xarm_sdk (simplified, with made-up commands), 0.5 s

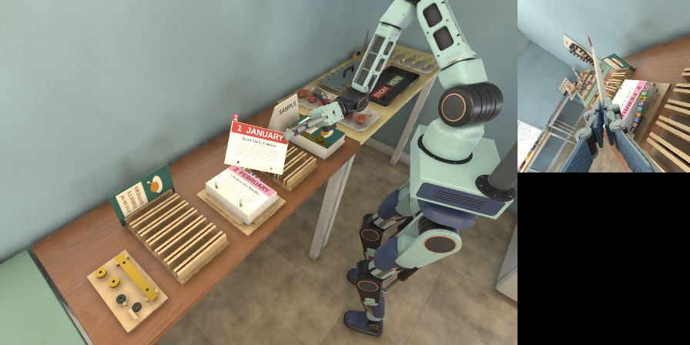R 486 91 172, 61 77 -18, 54 -57 -62, 3. Base. Camera 317 851 744, 24 -68 -69, -94 -35 2
arm.set_servo_cartesian([486.1, 90.6, 172.1, -105.9, -49.8, -26.2])
arm.set_gripper_position(17)
base.move(0.0, 0.0, 0.0)

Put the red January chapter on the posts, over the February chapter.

arm.set_servo_cartesian([488.8, 147.9, 148.4, -93.8, -34.4, -47.0])
arm.set_gripper_position(0)
base.move(-0.1, 0.0, 0.0)
